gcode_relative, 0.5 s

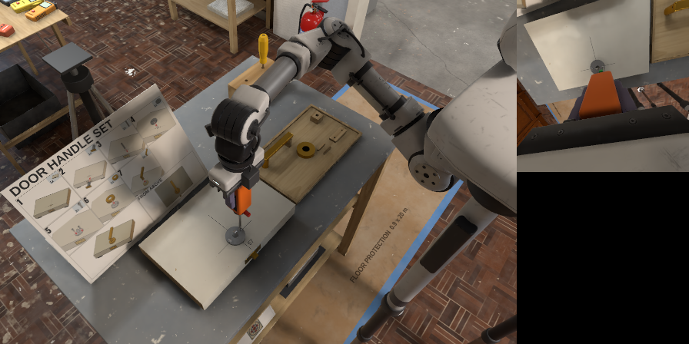R 467 391 224, 1 1 -100, 17 -99 -1, 42. Base. Camera 92 652 926, 45 -38 -81, -64 -77 0

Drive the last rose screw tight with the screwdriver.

G91 G1 X0.0 Y-0.4 Z-0.1 A0.0 B0.0 C0.0 S32.1
